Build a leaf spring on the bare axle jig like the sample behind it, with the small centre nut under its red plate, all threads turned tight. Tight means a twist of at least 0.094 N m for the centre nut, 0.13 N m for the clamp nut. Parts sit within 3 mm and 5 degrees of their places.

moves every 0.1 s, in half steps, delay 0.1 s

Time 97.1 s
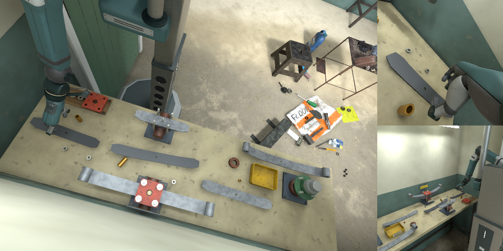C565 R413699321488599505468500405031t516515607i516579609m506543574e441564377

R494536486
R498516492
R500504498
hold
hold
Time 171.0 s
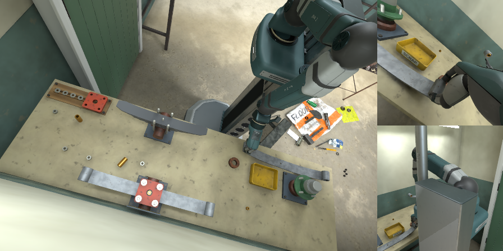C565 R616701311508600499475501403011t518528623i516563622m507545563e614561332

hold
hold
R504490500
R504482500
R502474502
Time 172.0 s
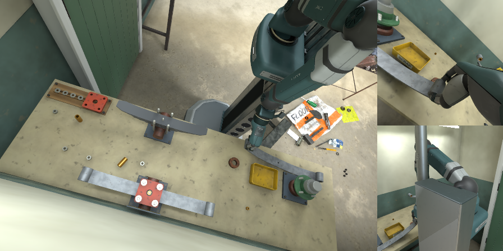C565 R612690312504600499476500403011t519528623i517563622m507545563e613551338

R464410511500500508500
R464410509500500508500
R464410509500500508500
R466408509500500508500
R466408509500500508500t498534486
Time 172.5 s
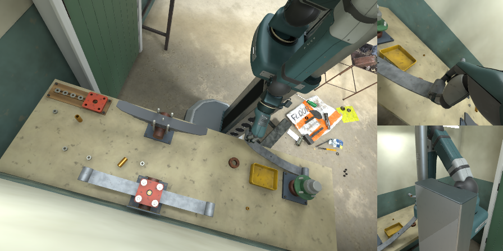C565 R601668315497600501475500403012t518527623i517563622m507545563e610531356

R464408511500500508500
R464406511500500508500
R464406509500498508500
R464406507502498508500
R464408507502500508500
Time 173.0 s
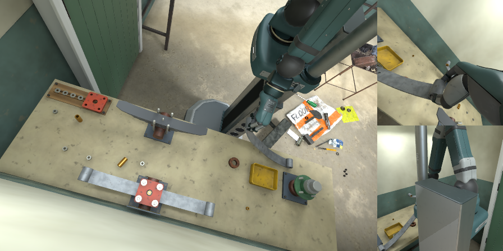C565 R591645317490599502475499403011t515528623i517563623m507545563e614515380

R464408509502500508500
R468408507502500506500
R488406502t504534486
R516406496500498498500
R550416487500498490500
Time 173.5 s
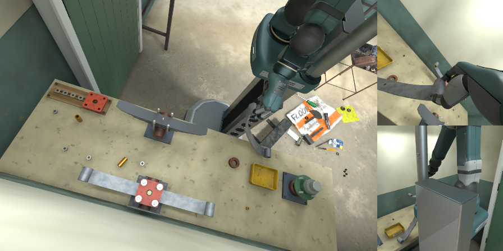C565 R584623319485599503475499403011t515528623i517563622m507545563e622510402

R578430479498500484500
R594444476496500480500
R600450472494500480500
R604456472494500478500
R606460472494500478500
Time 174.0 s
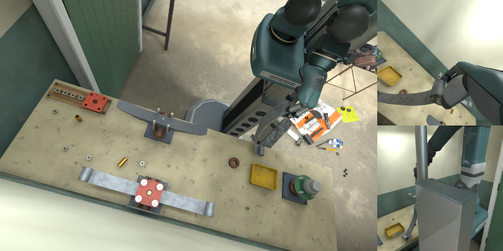C565 R603608314498600500476500403011t513528623i517563623m507545563e627509415

R604458474496500478500
R598450476496502478500
R570424483
R538400489498500492500t506534485i504472489
R516386488
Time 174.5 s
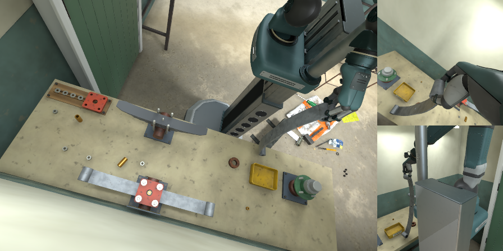C565 R623595309512599497476500403011t513528623i517564623m507545563e627510420

R508386484
R502386476
R499394470498500500500
R503412472
R512430476498500498500
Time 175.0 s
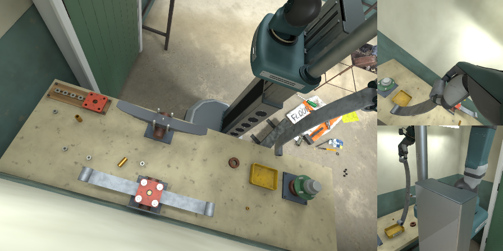C565 R623569303513599497476500403011t513528623i515563623m507545563e627510423

R518456486498500496500
R522476492500500496500
R516490498500500496500
hold
R504494502t506534485
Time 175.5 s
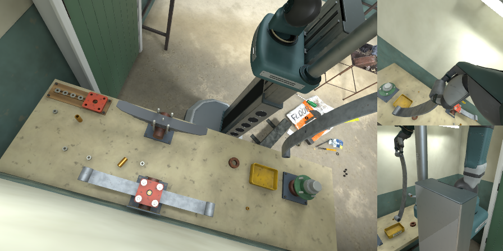C565 R627562300515599497476500403011t514528623i515564623m507545563e626510420

hold
hold
hold
R500492504
hold
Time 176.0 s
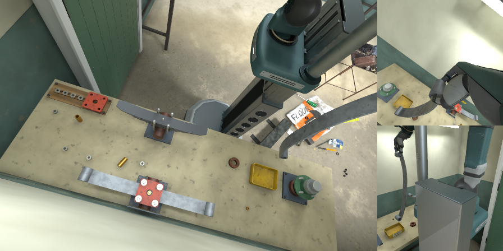C565 R627562300515599496476500403011t515528623i515564623m507545563e626510420

hold
hold
hold
R500492502 B502500500
B508500500
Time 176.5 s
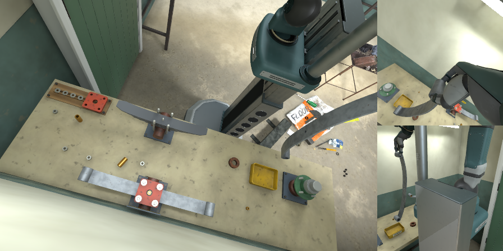C565 R627562300515599496476500403011t516528623i515564623m507545563e626510420

B517500500
B526500500
B534500501
B543500501
B550500501
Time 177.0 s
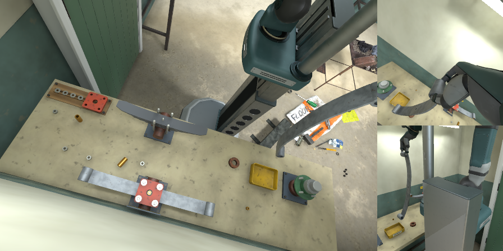C565 R616563303515599496476500403011t516528623i515564623m507545563e617510422

B557500501
B562500501
B567500501
B570500501
B573500501
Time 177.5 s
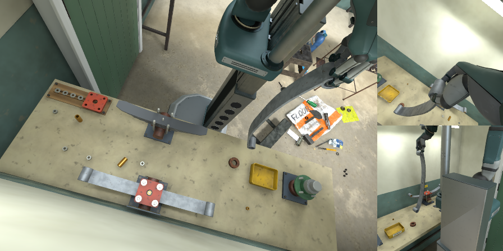C565 R586563311515599497476500403011t516528623i515564623m507545563e588510430

B574500501
B573500501
B573500501
B571500501
B567500501
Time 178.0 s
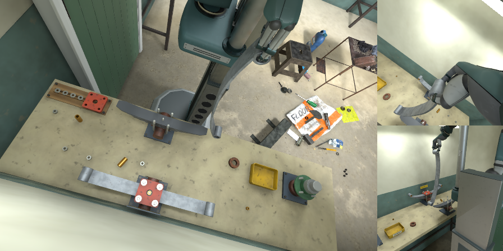C565 R549563320515599497476500403011t517528623i515564623m507545563e551510439

B563500501
B557500501
B551500500
B543500500
B535500500
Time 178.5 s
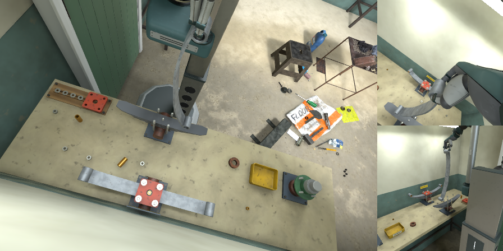C565 R519563327515599497477500403011t517528623i515564623m507545563e520510446

B527500501
B519500500
B509500500
hold
hold
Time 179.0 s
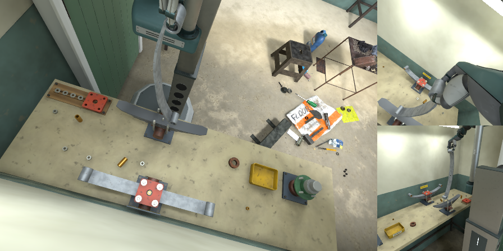C565 R509562330515599497477500403011t516528623i515564623m507545563e508510449

Rt502534485
hold
hold
hold
hold
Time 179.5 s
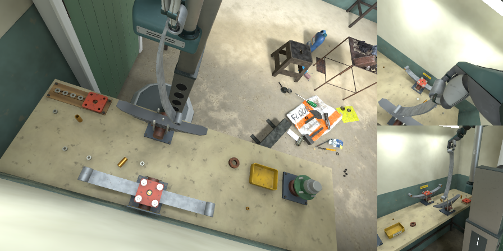C565 R510563329515599497477500403011t515528623i515564623m507545563e508510449

hold
hold
hold
hold
hold
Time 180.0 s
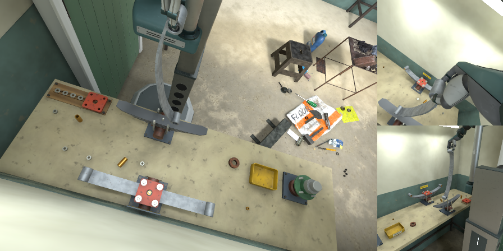C565 R510563329515599497477500403011t515528623i515564623m507545563e508510449

R500494504
R498496508500502498500
R498500512498504496500
R498502514498506496500
R498502512498506496500
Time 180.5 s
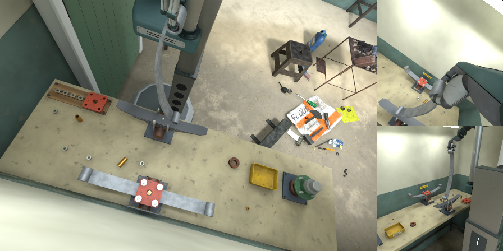C565 R510564331516599496475500403011t515528623i515564623m507545563e508510450

R498498508
R500494506500502498500
hold
hold
hold
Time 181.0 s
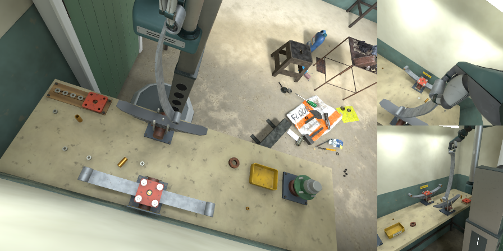C565 R509565332518598495472500404011t515528623i515564623m507545563e508510452

hold
hold
hold
Ri505472490
R502492502
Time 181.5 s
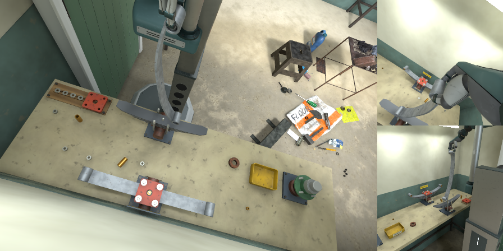C565 R509565332518598495472500404011t515528623i515564623m507545563e508510452

hold
R504492502
hold
R502492502
hold
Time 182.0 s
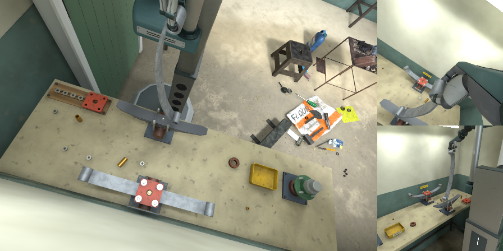C565 R510565332518598495472500404011t515528623i515564623m507545563e508510452

hold
R500498502
R500508502500502498500
R500514502
R502518502
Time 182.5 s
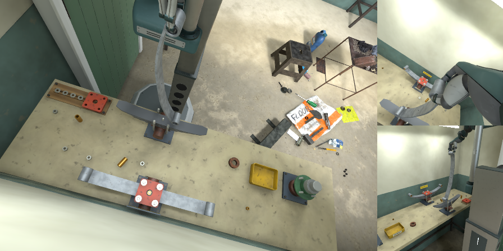C565 R510567332519598495471501404011t515528623i515564623m507545563e508510452

R502520502
R502520502
R500516502
R500514502t505534484
R500506504
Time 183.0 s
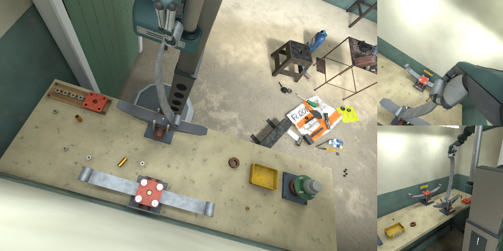C565 R510574332519598495471500404011t514528623i515564623m507545563e508510451

hold
hold
R500494502500500500500
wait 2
R490496504500500502500
R476500506502500504500
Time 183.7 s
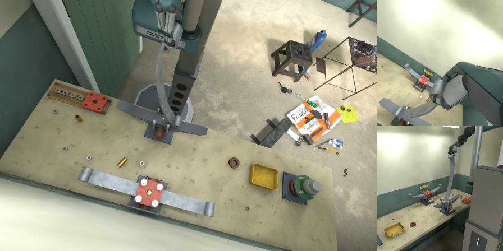C565 R510575332519598494471500404011t515528623i515564623m507545563e508510451

R456508513502500508500
R440514517504500512500
R428518521504500514500
R424522521504500514500
R422524521506500516500
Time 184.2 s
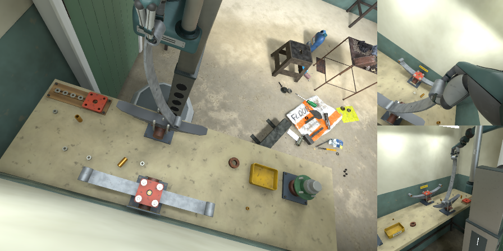C565 R498578335511599496471500404011t516528623i515564623m507545563e509510452

R422532521506500516500
R420536521506500516500
R422538521506500516500
R424542521506500516500
R426546519506500514500
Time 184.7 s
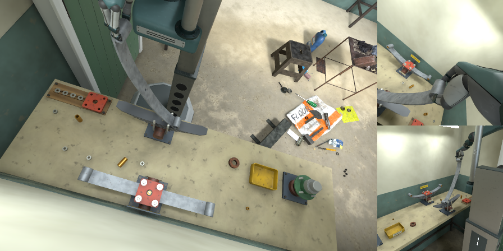C565 R480585340499600499470499404011t515528622i516564623m507545563e511510450

R426550521506500514500
R428552521506498514500
R430550521506498514500
R430552523506498514500t504535485i505474491
R432552521506500512500
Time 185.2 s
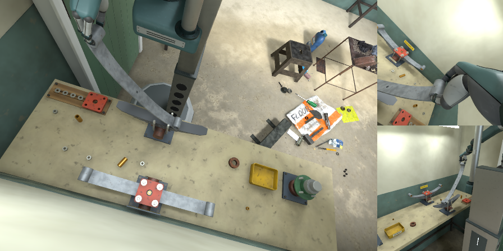C565 R463597344488599503471499404011t516528623i516563623m507545563e510509444

R434556521506500512500
R438560519504500512500
R444562519504500512500
R448566519504500510500
R454568517504500510500
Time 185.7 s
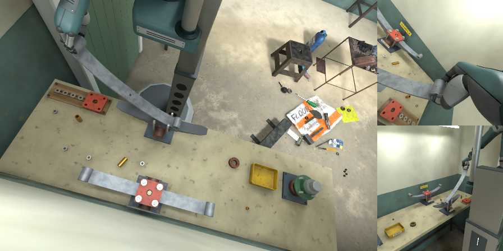C565 R448612348479598506471499404011t516528623i515564623m507545563e504509434

R464574515
R474578512504500506500
R486582510
R496578508
R502550506
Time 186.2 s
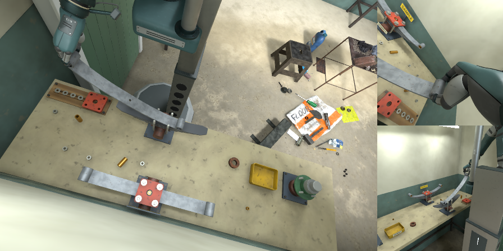C565 R440630350474596508470500404011t515528622i515564623m507545563e494512420

R500520506
R498502506500500502500
R498498506
R498502504
R502524502500500500500
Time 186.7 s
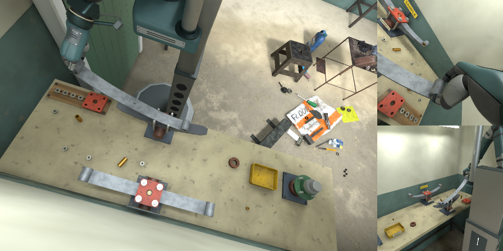C565 R440637350474596508471500404011t516528622i516564623m507545563e490514416

R508548500
R516560500500500498500
R520560498500500498500
R524554498498500496500
R530552497498500496500
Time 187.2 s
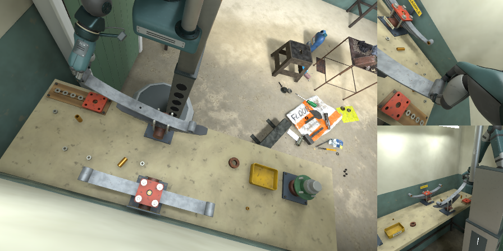C565 R443648349476597508471500404011t515528623i516564623m507545563e485519407

R534550495498500494500
R536546493498500494500
R532534493498500494500
R526526498
R524520498500498496500
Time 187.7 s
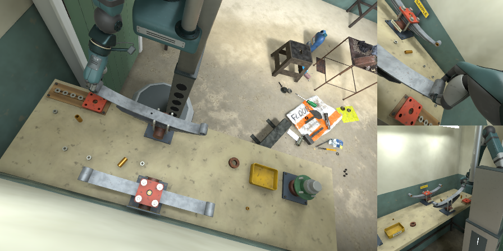C565 R451660347481598506470500405011t515528622i516564623m507545563e482525397

R524518496500498496500
R522518496
R522518498500500496500
R524518498500500496500
R524516496498500496500
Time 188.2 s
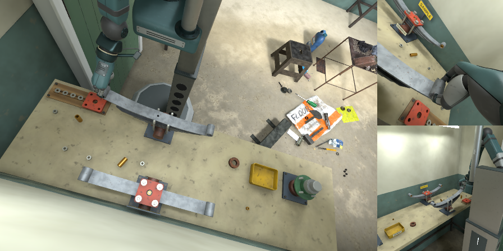C565 R457665346485599505471500404011t515528623i516564623m507545563e482528393

R518520498
R510524502
R502528502
R500530504
R496524502
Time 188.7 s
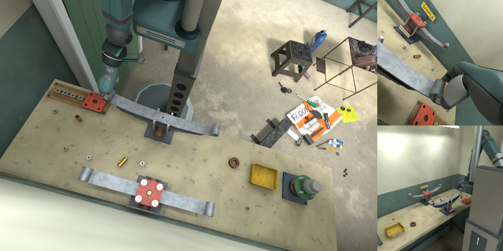C565 R461671345487599504470500405011t516528623i516563623m507545563e481532388

R494518504
R496508504
hold
R496502502
hold
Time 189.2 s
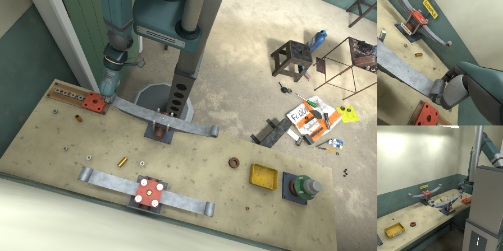C565 R460675345487599503470499405011t515528623i516563623m507545563e479535384

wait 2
R498502502502498502500t503519494i502487497
R500500500t499500500i500499500
R502500500502498500500t500498500i500502501
Rt501497500i500504501
Rt501490500i500512502m500499503
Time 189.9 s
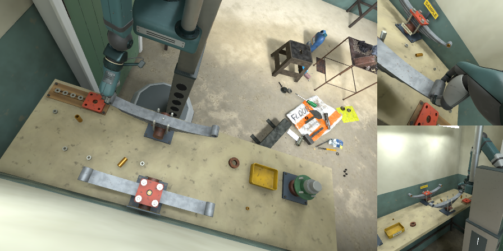C565 R461675344486599503471499404015t514524623i515564623m507545563e479535384

Rt501484501i500521502m500500506
Rt500487501i500523502m500500506
Rt500494501i500511501m500500506
Ri500499500m500499505
R500496502t500501500m500500504
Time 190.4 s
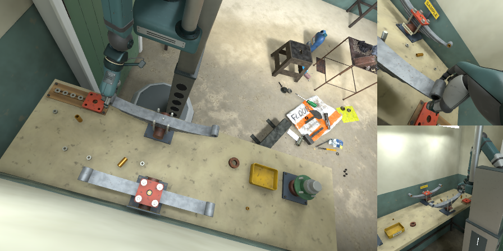C565 R461675345486599504472500404042t515509624i515588625m507544570e479535384

R502484500
R506472496500498500500t500506500i500495500
R520476484500494498500t500511500i500488500
R537492465500492496500t500511500i500488500
R559516439498488494500t500510500i500488500
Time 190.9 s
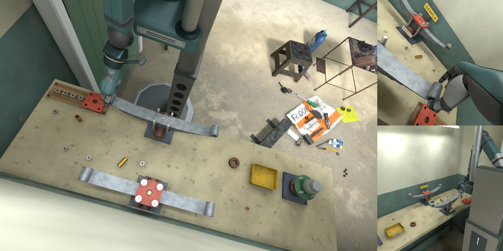C565 R462671343486599504473500404031t515515624i515579625m507544574e482532387

R575536417498484492500t500503499i500496499
R586546406498484492500t501506499i501492499m500500499
R590546406498486492500t500502500i500498500m500500501
R592546406498486490500
R592546404498488490500
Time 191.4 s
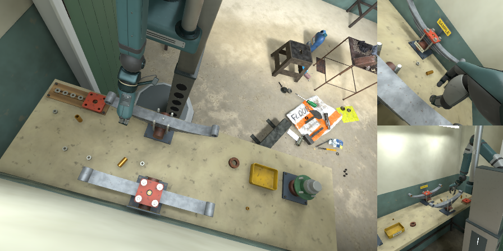C565 R480679323492600501485500401015t515525624i516566625m507544573e491541375

R588546408498490490500t501513497i502486496m500500498
R581542417498492492500t500502500i499500500m499500500
R563530439498494494500t501508498i501493498m500500499
R541518461t500495502i499507502m500500501
R522508482t499496501
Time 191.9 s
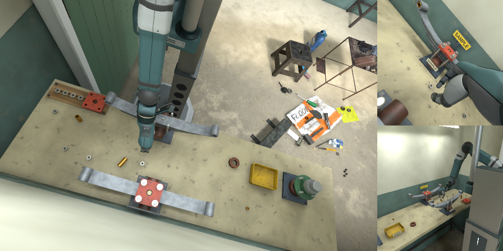C565 R500690302499600501493501400007t516531623i516561624m506544574e502555364

R508504494500500498500
hold
hold
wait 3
R498498498
hold
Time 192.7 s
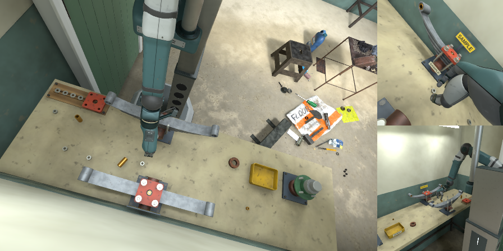C565 R503691300500600500494500400013t515527624i515566625m506544574e503557363

R498500500
hold
hold
B498500500
B492500500
B483500500
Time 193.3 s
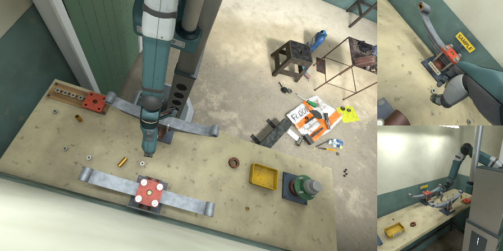C565 R503691299500600500494500400013t515527624i515566625m506544574e503557363

B473500500
B464500500
B455500499
B448500499
B442500499
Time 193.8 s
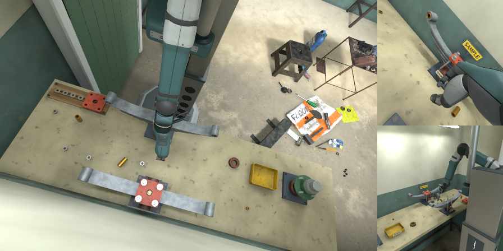C565 R517691296500600500494500400013t515527624i515566625m506544574e518557359

B437500499
B432500499
B429500499
B427500499
B427500499
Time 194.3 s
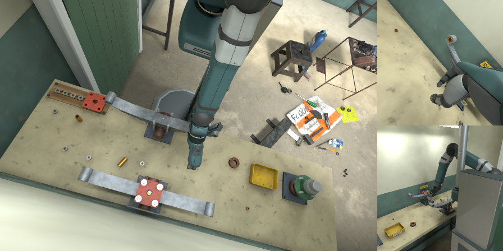C565 R549691288500600500493500400013t515527624i515566625m506544574e550557351

B428500499
B429500499
B432500499
B436500499
B443500499
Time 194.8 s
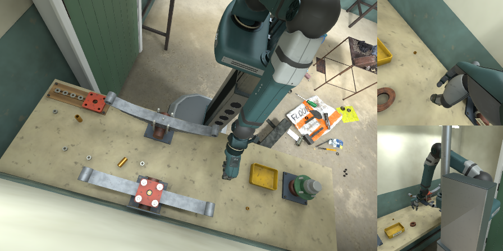C565 R585691279500600500493500400013t515527624i515566625m506544574e585557342

B449500499
B456500499
B463500499
B472500500
B482500500
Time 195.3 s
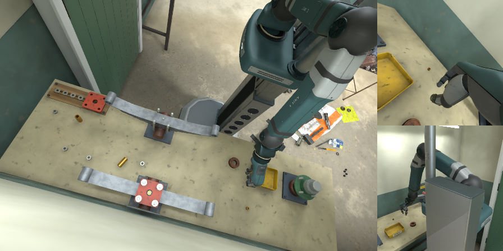C565 R609691273500600500493500400013t515527624i515566625m506544574e610557336

B492500500
hold
hold
hold
hold
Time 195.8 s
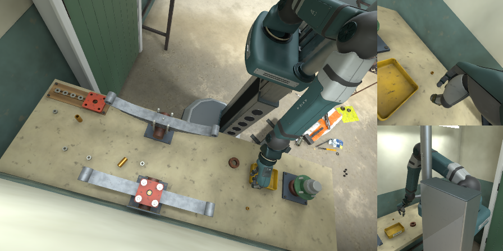C565 R613691272500600500493500400013t515527624i515566625m506544574e614557335

R500506486500500500500
R499514466
R499528436
R498538412500498500500
R498544402
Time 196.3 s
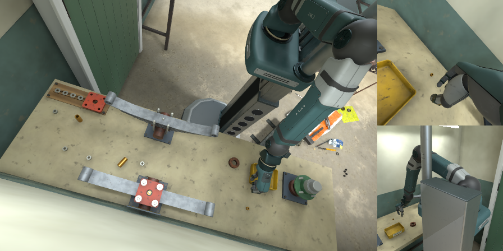C565 R613694265500600500493501400013t515527624i515566625m506544574e614562333

R500542404
R501532424
R499520450
R500510476
R500502492
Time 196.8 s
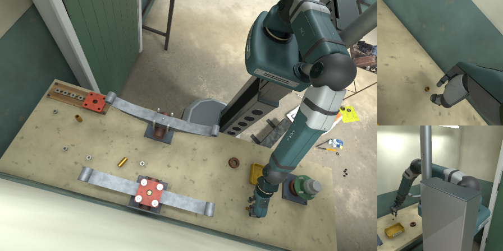C565 R613703244500600501494501400013t515527624i515566625m506544574e615581327

hold
hold
hold
R506512498498504498500
R512526496498506494500
R514534496500508492500
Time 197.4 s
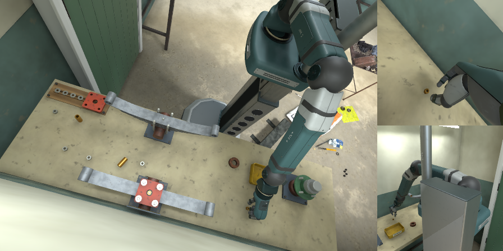C565 R614704243501600500493500400013t515527624i515566625m506544574e615583327

R510534496500508494500t500505500i500495500
R506528498
R502522500i500495500
R500512502t500503500i500495500
Rt500503500i500495500
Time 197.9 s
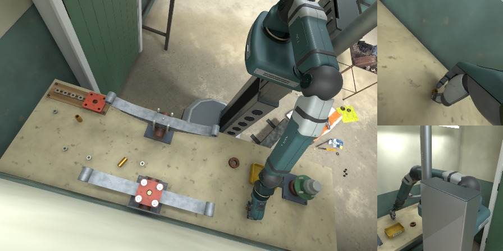C565 R616712242505600500488500401006t515531624i516561626m506544574e616591326

R500500500500500500500t500503500i501494500
Rt500501500i500497499
Rt501505499i501494498m500500498
Rt501505498i501495498m500500497
Rt501507498i501494498m500500497
